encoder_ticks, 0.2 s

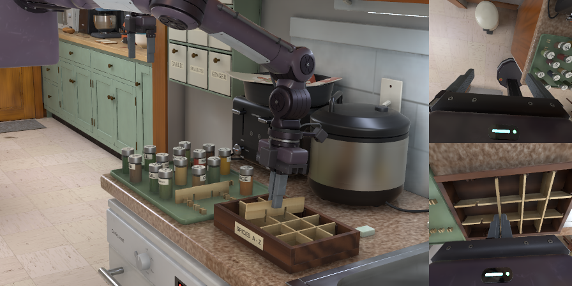R joints 84 66 -113 71 -69 8 99, 430 -507 78, -13 0 -99, -5 -100 0, 3. L joints 124 41 -126 98 -74 23 142, 510 241 292, 0 0 -100, 0 -100 0, 110. Torso joints 932. Base. Camera -370 -1468 527, 54 80 -25, 83 -55 1
3007,2804,761,2859,1259,2134,3172,3,3458,2514,611,3159,1205,2309,3662,110,932,0,0,2048

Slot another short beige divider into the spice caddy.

3004,2800,761,2850,1260,2138,3167,0,3458,2513,611,3159,1205,2309,3662,110,932,0,0,2048
